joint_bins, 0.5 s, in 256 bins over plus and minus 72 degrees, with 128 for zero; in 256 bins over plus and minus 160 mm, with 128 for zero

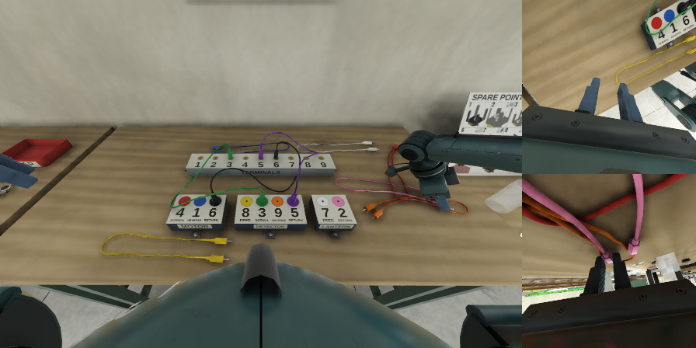R joints 103 61 -129 91 72 -100 -31, 396 -519 20, -32 -62 -72, 88 -47 2, 14. L joints 129 100 -97 118 106 -102 -18, 322 419 211, 25 -22 -94, -66 -75 0, 30. Torso joints 352. Base. Head 0 46. Camera 110 0 431, 70 0 -72, 0 -100 0

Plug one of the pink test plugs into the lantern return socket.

131 131 130 134 131 122 134 0 128 128 128 128 128 128 128 68 128 128 128 128 128 128
